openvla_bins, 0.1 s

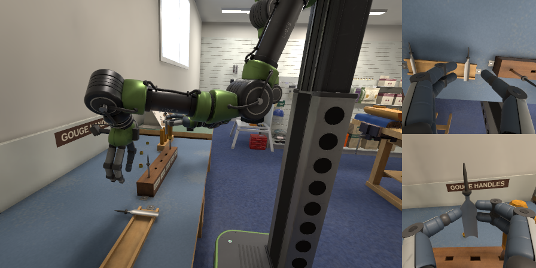R -166 -60 859, -100 -2 6, 7 -27 96, 21, tips 0 -20 129, 12 19 130, -12 19 130. L -219 106 535, -12 95 28, 11 -27 96, 44, tips 0 31 146, 12 -30 147, -12 -30 147. Base. Camera 1185, 4 -96 -28

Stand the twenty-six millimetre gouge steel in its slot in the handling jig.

128 137 131 128 128 128 12 128 128 128 128 128 128 128 128 128 128 137 131 128 128 128 89 128 128 128 128 128 128 128 128 128 128 128 128
